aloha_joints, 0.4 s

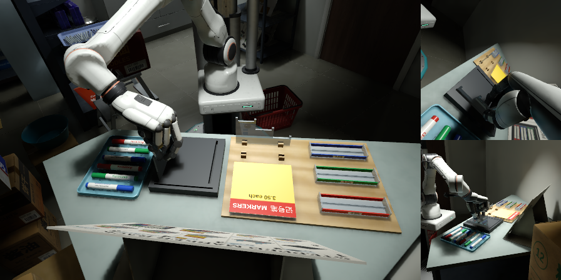R joints 34 27 81 10 101 -161, 612 -197 70, 24 2 -97, 13 99 5, 5, tips 21 52 177, 34 79 178, 9 78 178, -15 61 80, -31 59 72. Torso joints 340. Base. Camera 1128 -48 593, -73 -2 -69, 4 100 -7
[0.598, 0.463, 1.415, 0.178, 1.757, -2.814, 0.03, 0.021, 0.052, 0.177, 0.034, 0.079, 0.178, 0.009, 0.078, 0.178, -0.015, 0.061, 0.080, -0.031, 0.059, 0.072, 0.340, 0.000, 0.000, 0.000]

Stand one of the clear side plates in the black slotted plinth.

[0.598, 0.463, 1.415, 0.178, 1.757, -2.814, 0.17, 0.021, 0.044, 0.177, 0.034, 0.088, 0.178, 0.009, 0.088, 0.178, -0.015, 0.058, 0.088, -0.030, 0.056, 0.080, 0.340, 0.000, 0.000, 0.000]
